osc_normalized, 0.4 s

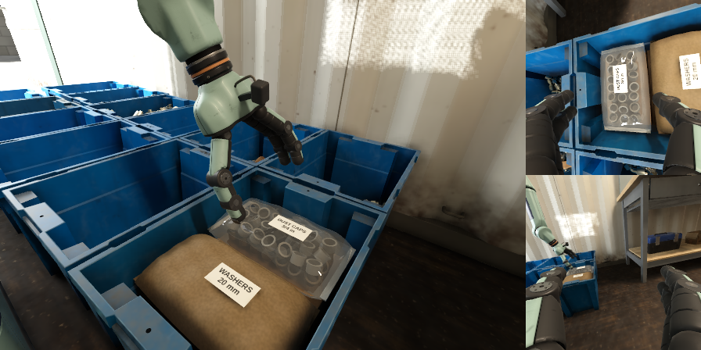R 635 -57 515, 17 98 -11, 96 -19 -19, 152, tips 0 -92 177, 15 90 178, -15 90 178. L 375 582 360, 36 25 -90, 1 -96 -27, 132, tips 0 78 177, 15 -76 179, -15 -76 178. Camera 590 273 567, -52 72 -47, 80 60 4

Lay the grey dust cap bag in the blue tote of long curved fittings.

[0.000, 0.000, 0.000, 0.000, 0.000, 0.000, -1.00, 0.000, 0.000, 0.000, 0.000, 0.000, 0.000, 0.000, 0.000, 0.000, 0.110, 0.002, -0.332, 0.094, 0.001, -0.003, -0.74, 0.000, 0.000, 0.000, 0.000, 0.000, 0.000, 0.000, 0.000, 0.000]
